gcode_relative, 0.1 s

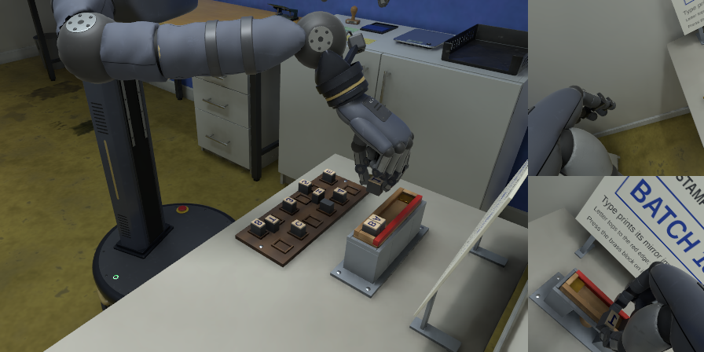R 687 -338 127, -1 1 -100, 99 -12 -1, 8, tips 15 30 124, 15 62 126, 6 44 64, -10 41 57, -22 41 52. L 545 4 316, 0 0 -100, -100 0 0, 96, tips 15 12 123, 21 -106 124, 4 -106 125, -13 -107 122, -28 -104 102. Base. Camera 748 -896 481, -34 77 -54, 91 40 0

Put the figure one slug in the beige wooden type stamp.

T1 G91 G1 X8.8 Y3.5 Z-2.0 A0.1 B-0.4 C-0.3 S0.0
